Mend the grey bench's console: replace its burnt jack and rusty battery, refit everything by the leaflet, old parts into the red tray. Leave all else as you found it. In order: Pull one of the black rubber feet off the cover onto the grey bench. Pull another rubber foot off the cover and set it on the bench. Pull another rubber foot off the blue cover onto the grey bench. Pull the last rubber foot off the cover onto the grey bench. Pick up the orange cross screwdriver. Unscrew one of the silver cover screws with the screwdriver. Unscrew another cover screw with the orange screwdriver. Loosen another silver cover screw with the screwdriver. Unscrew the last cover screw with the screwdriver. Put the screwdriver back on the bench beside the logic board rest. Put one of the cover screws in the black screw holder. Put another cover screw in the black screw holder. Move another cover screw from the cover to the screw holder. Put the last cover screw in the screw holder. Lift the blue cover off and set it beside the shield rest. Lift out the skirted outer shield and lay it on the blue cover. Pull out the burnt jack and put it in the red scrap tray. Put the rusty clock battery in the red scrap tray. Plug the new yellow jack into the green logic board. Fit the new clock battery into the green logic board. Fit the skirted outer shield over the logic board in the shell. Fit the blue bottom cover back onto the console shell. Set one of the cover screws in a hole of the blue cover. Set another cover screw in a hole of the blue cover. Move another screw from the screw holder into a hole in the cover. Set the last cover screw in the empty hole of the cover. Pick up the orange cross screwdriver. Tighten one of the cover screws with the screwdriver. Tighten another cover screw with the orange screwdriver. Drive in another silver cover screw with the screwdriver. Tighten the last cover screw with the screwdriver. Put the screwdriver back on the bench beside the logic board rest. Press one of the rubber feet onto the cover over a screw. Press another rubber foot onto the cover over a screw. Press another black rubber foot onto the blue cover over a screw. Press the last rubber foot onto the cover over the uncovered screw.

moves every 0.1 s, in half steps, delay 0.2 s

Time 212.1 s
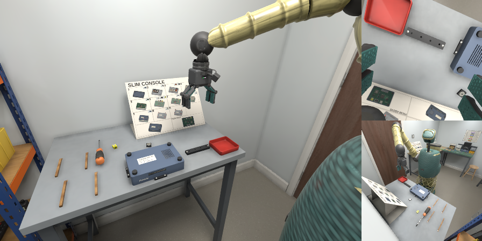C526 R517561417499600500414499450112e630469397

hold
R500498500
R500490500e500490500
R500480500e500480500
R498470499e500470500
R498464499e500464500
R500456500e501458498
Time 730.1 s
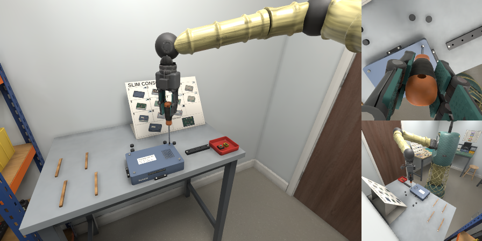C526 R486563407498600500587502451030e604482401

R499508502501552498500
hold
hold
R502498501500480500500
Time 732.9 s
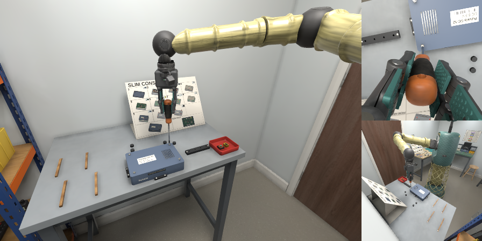C526 R486561409501600501401501485030e604492404

R498508495500396500500
R498512495500398500500e501518503
R499510497500458500500
R499508502500540500500
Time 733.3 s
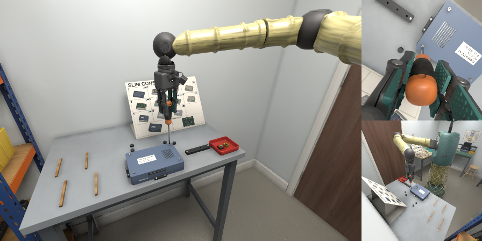C526 R485563408500600502439501421030e605493404

R501508503500590500500
R501508503500606500500
R502508501502608501500
R502508501502606501500e500500500
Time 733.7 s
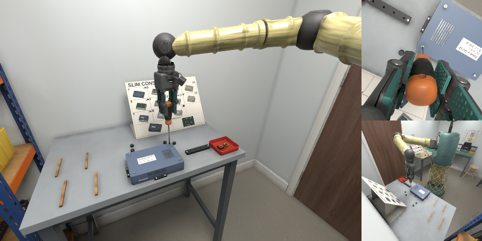C526 R485563409501600501409501458030e604492404

R504508502500606500500e504502500
R504508502500608500500e503498499
R504508500502608501500e503496499
R503508499502606501500
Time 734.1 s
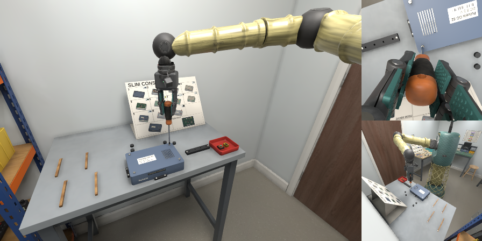C526 R486563409501600500406501534030e604491403

R503508499500606500500
R503508499500608500500
R503508499502608501500
R502508496502608501500e503498499
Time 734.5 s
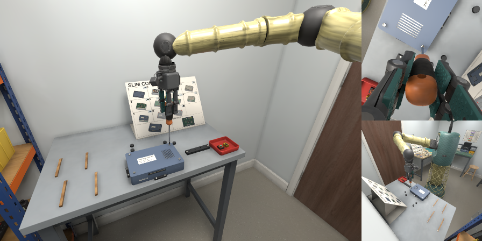C526 R487563409501600499457501590030e604489403

R502508496503608499500e500500500
R501508498500606500500
R501508498500606500500
R499508497502608501500
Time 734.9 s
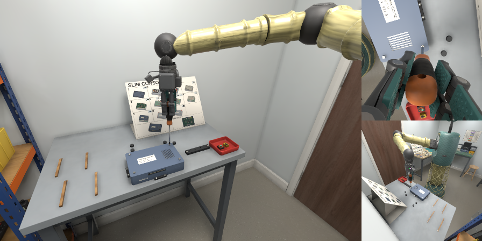C526 R487563408500600498532501595030e605488403

R497508496503608499500
R497508496501606498500e498494499
R498508499500606500500
R498508499500608500500
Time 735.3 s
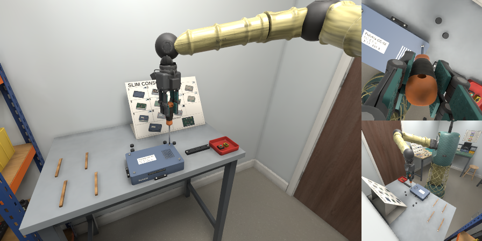C526 R487563407499600499589501545030e605486402

R498508499500608500500
R496508498503606499500
R496508500501606498500e492492498
R497508501500606500500e496494498
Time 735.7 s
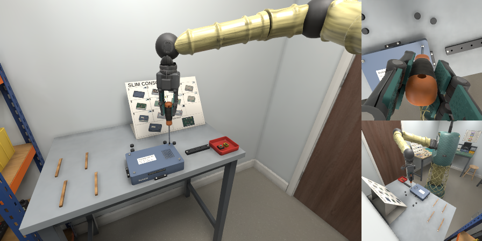C526 R486563407498600499595502469030e605483402

R499508502500592500500e496494498
R499508502500552500500
hold
R500508500
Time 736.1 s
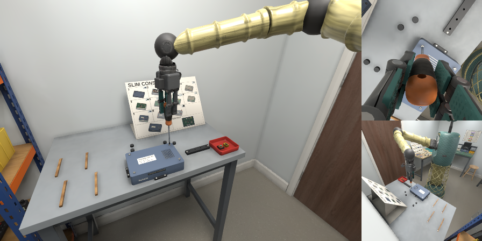C526 R486563407498600500561501421030e604481401

hold
R502504501500494500500
R502496501500474500500
R501490498500450500500
